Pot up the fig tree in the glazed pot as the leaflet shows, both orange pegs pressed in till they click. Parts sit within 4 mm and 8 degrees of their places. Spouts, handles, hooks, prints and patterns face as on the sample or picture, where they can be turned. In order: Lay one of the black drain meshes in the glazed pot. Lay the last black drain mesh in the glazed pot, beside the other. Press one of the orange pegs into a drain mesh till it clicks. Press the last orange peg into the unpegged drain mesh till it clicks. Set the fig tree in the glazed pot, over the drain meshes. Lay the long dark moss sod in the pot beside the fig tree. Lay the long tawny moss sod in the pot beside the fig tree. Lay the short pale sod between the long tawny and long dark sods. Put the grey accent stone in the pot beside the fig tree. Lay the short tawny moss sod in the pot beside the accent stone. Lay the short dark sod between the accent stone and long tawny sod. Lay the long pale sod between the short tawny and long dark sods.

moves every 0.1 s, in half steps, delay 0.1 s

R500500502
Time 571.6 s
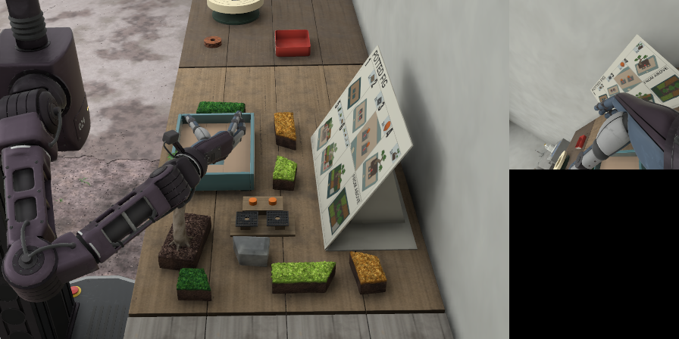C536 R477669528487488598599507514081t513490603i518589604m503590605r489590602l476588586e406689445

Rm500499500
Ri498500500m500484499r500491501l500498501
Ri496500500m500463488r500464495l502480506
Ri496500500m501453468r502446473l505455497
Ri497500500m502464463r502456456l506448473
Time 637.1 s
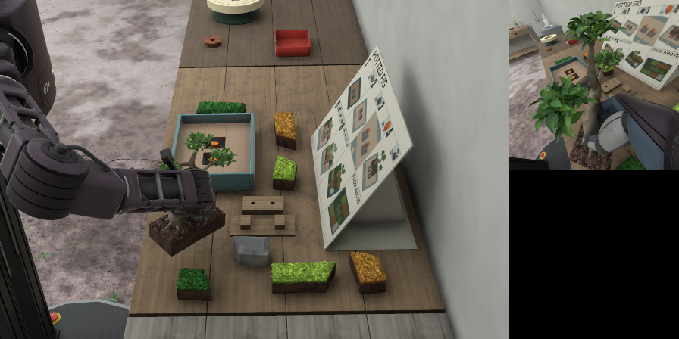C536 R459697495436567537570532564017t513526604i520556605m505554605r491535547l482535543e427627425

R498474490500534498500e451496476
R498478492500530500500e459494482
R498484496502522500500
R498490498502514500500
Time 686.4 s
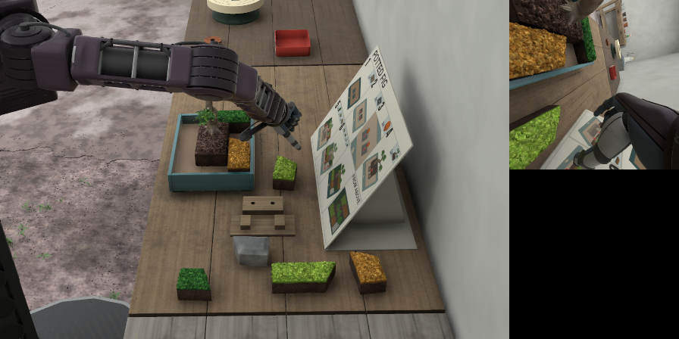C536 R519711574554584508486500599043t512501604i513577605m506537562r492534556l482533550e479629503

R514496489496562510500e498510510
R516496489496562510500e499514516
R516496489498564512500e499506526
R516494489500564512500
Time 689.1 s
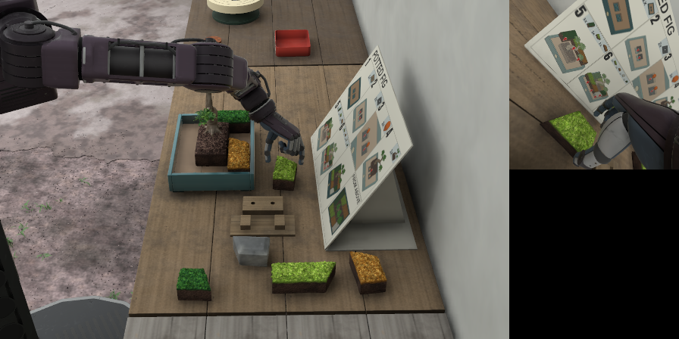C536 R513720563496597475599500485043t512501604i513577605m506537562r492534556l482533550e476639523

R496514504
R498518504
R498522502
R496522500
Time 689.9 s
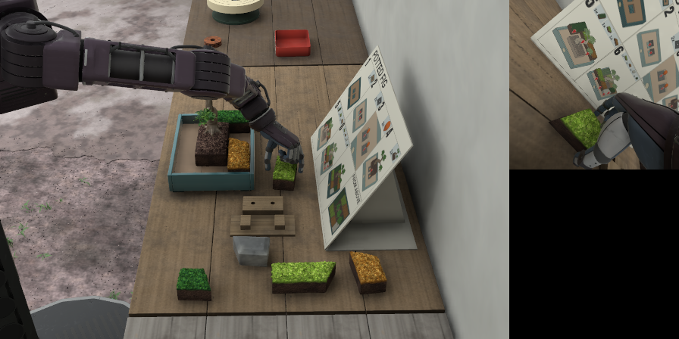C536 R513726563496597475599500486043t512501604i513577605m506537562r492534556l482533550e474643525

hold
Rt501505500i500496500
hold
Rt500505500i500496500
Rt500504500i500496500
Rt500504500i500496500
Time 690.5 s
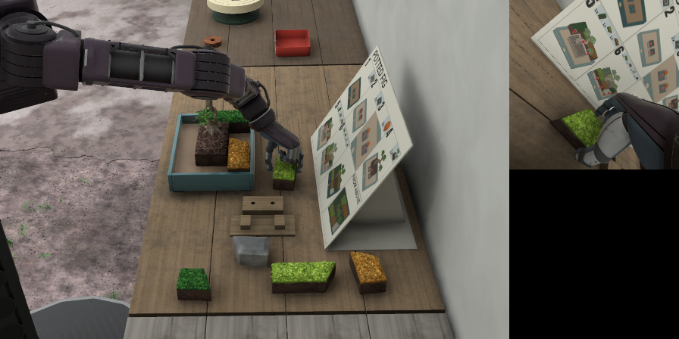C536 R513726563496597475599500486036t513506604i513573605m506537562r492534556l482533550e474644525

Ri500496500
Rt500504500i500496500
Rt500504500i500499500
Rt500501500i500499500
Rt500506500i500493500m500500499r500500499
Rt501511499i501487499m500500497r500500497l500500498
Rt501515498i501484498
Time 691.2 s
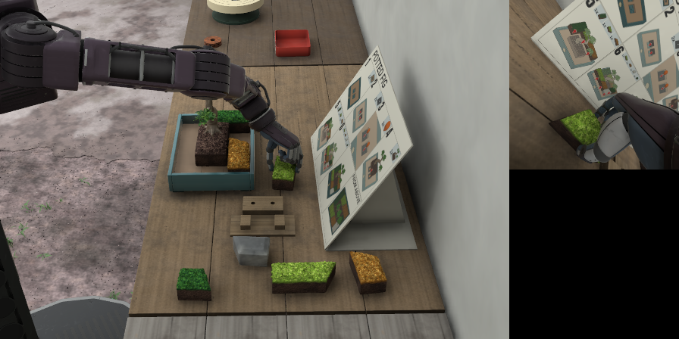C536 R513726563496597475599500486031t513510604i513570606m506537562r492534556l482533550e474643525

Rm500500497l501500498
Rt501516498i501484498m500500497r500500498l501500498
Rr500500498
Rm500500497r500500498l500500498
hold
Rm500500497r500500498l500500498
R498496500
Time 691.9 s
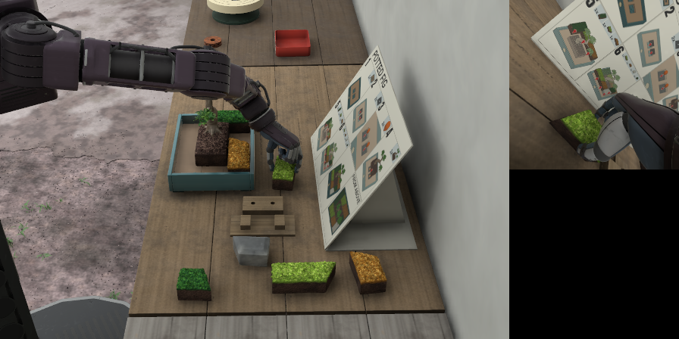C536 R513726563496597475599500486028t513512604i512567606m506537556r492533551l483533546e474643525

R498494500
R500484500500498498500m500501498r499501498l500501499
R502474498500494498500
R512458496500484500500
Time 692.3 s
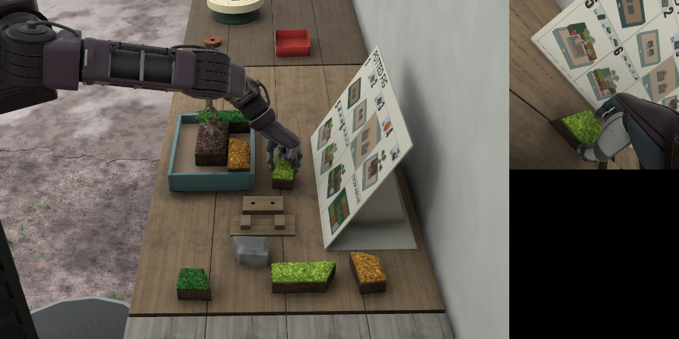C536 R513725563496597475599500486028t513512605i512567606m506537554r492534549l482533544e474643525

R524442491500470500500e519448461
R536428489500458500500e520438451
R543418484500448500500t500516497r500501499l500501499e518436437
R545416484500444500500e511438432
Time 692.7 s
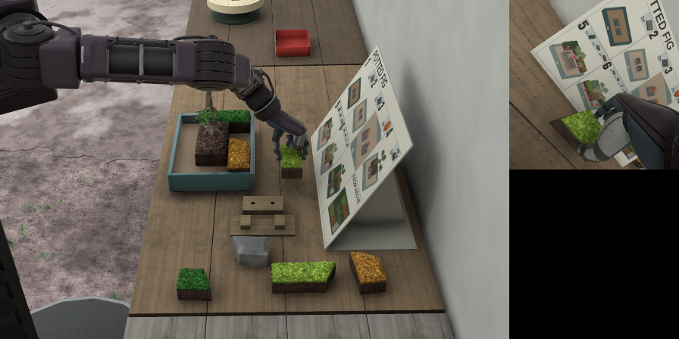C536 R518715562501597474600500505028t513512605i512567606m506538552r491534548l482534544e477634518

R541424484500448500500e505456432
R534440489500458500500e500474440
R524458491500470500500e500486458
R512474496500482500500
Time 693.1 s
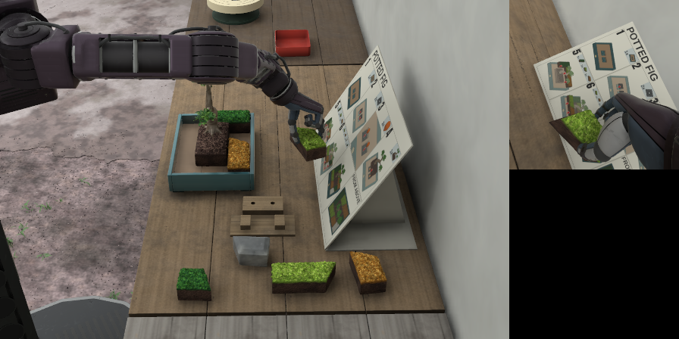C536 R527700559510597476592500539028t513512604i512568606m506538552r492535547l482535543e479625505

R504488500
hold
hold
R496498500
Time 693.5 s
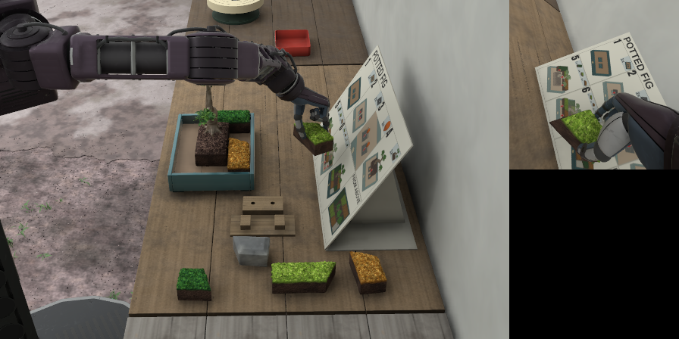C536 R529697558512597477589500546028t513512604i512568606m506538552r492535547l482535543e479623502

B500500501
B502502508
B506506522
B509510538
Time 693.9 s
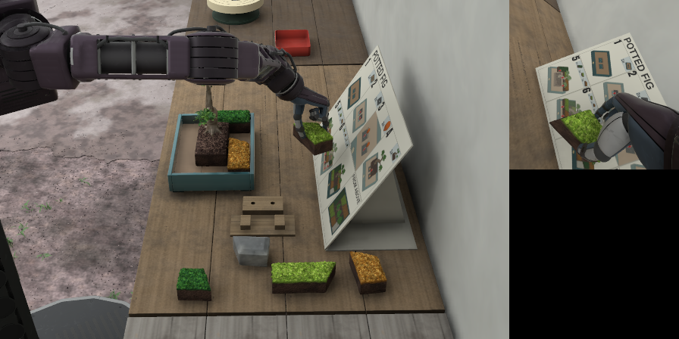C536 R529697559512597478588500547028t513512604i512568606m506538552r492535547l482535543e479623503

B512514551
B514517561
B515518566
B515518568
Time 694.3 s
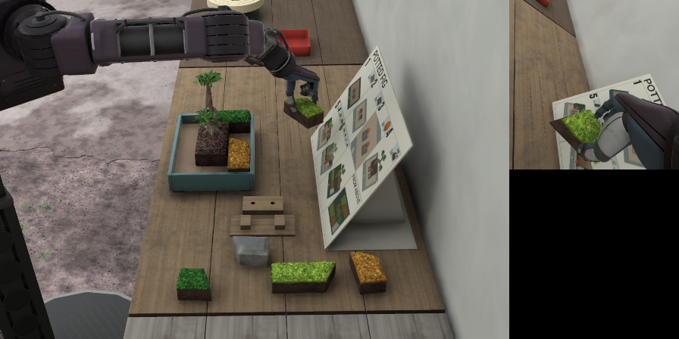C536 R525698591515597479581500559028t513512604i512568606m506538552r492535547l482535543e484623528

B515517566
B514516561
B512514551
B509510538
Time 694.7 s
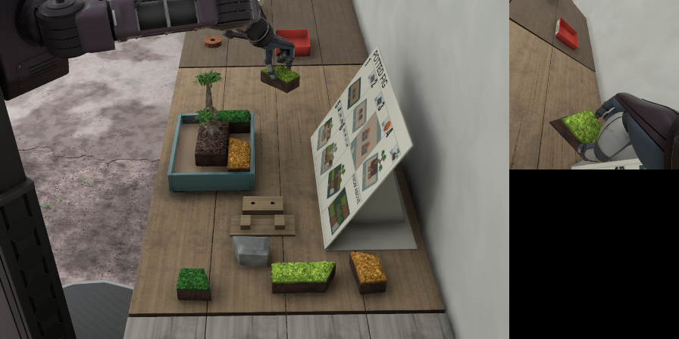C536 R513698627518597482569500573028t513512604i512568606m506538552r492535547l482535543e484623561

B505506523
hold
R500496496502500500500
hold
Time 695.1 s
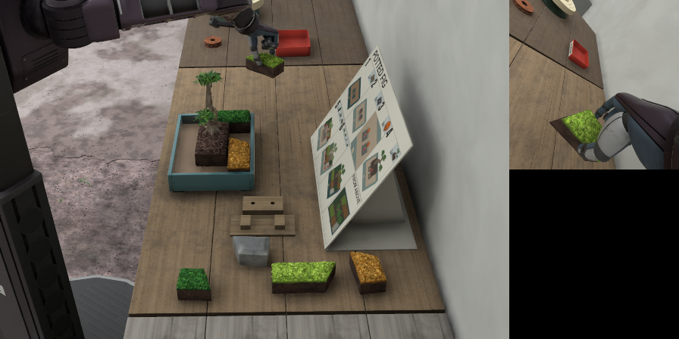C536 R504698647520597484561500579028t513512604i512568606m506538552r492535547l482535543e482623574

hold
hold
hold
R496498498
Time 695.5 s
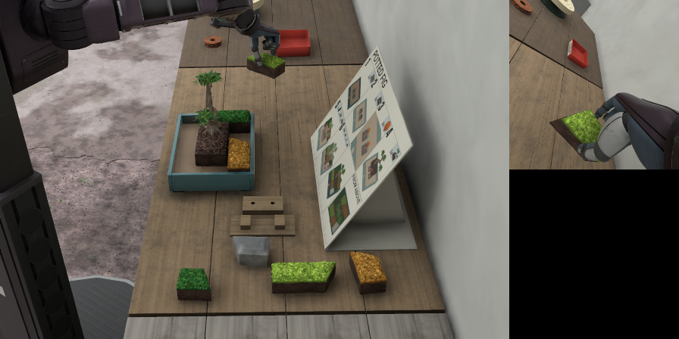C536 R504697646520597485561500579028t513512604i512568606m506538552r492535547l482535543e482623574

hold
hold
hold
R496496494500494500500
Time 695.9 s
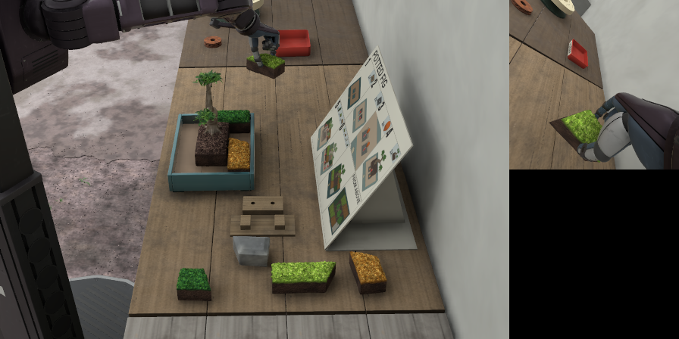C536 R504698646520597485561500579028t513512604i512568606m506538552r492535547l482535543e482623574

R495492486500486500500
R497488472500472500500
R499484462500460500500
R498482452500448500500
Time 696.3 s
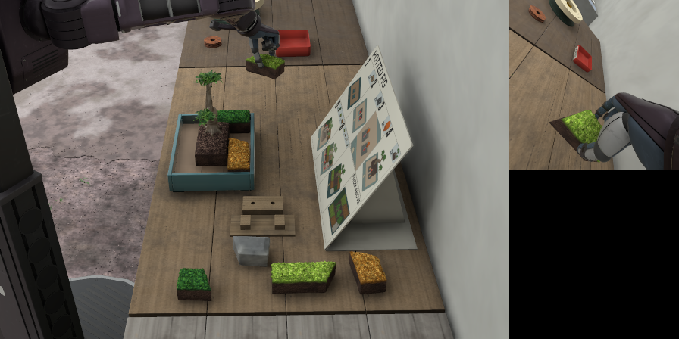C536 R504696643522597487550500587028t513512604i512568606m506538552r492535547l482535543e484622569

R498480444500442500500e517492413
R498478442500438500500e512496407
R498478440500436500500e507500412
R498480440500436500500e501500422
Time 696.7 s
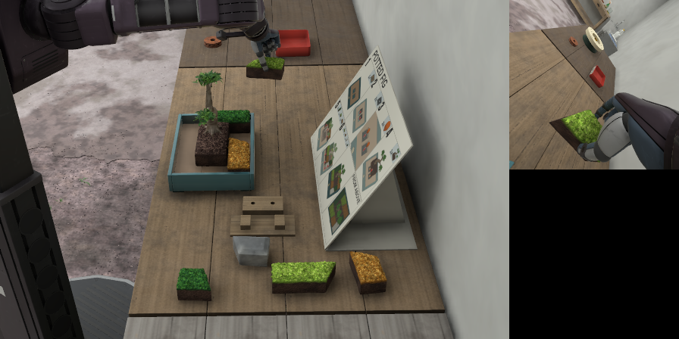C536 R504693632525597497511500599028t513512604i512568606m506538552r492535547l482535543e487621552

R498480442500438498500e497508426
R498478444500438498500
R498478442500436500500
R498478442500434502500
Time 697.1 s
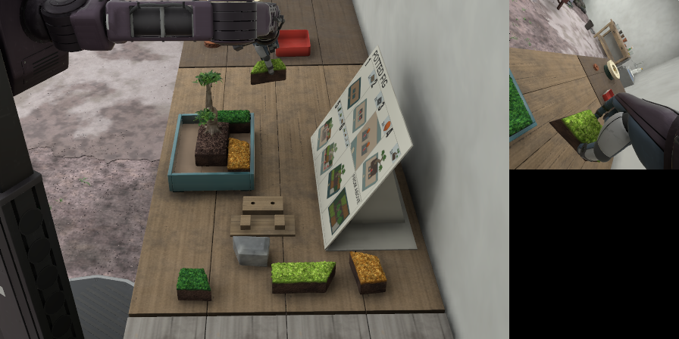C536 R504690622526596507474500597028t513512604i512568606m506538552r492535547l482535543e487622537

R496480442502434502500
R490490444500434502500
R484504445500434500500
R472526447498434500500
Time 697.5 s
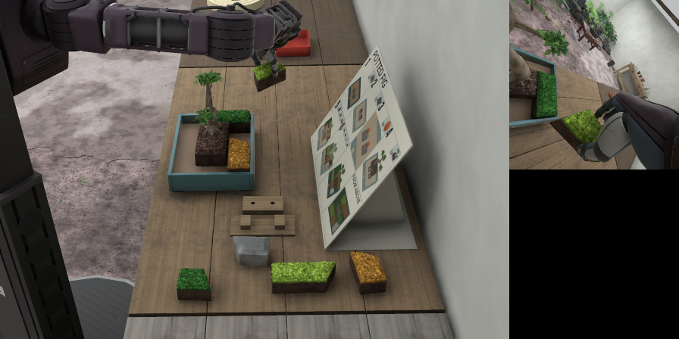C536 R504686611520596518435499576028t513512604i512568606m506538552r492535547l482535543e486625529

R462544449498436500500
R452558454498436500500
R448564456500436500500e500518512
R450562460500442500500e500514512
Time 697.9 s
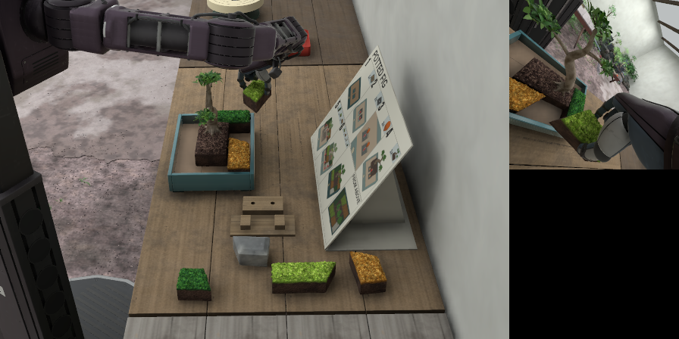C536 R497694601510596524408500540028t513512604i512568606m506538552r492535547l482535543e485629529

R457554466498450500500
R467538475498464500500
R479522483498476500500
R488510490500488500500
